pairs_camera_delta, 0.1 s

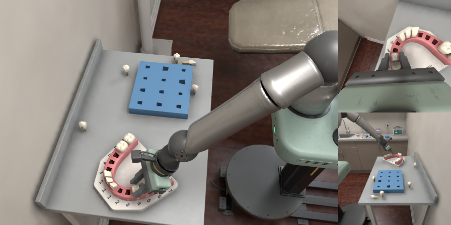R -93 212 860, -58 59 57, -25 -79 57, 29. Base. Camera 904, 0 -57 -82

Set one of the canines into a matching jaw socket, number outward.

position x=+4 y=-17 z=-18 rotation rx=+0.0 ry=+0.0 rz=-0.1 | base forward=+0 left=+0 turn_left=+0.0
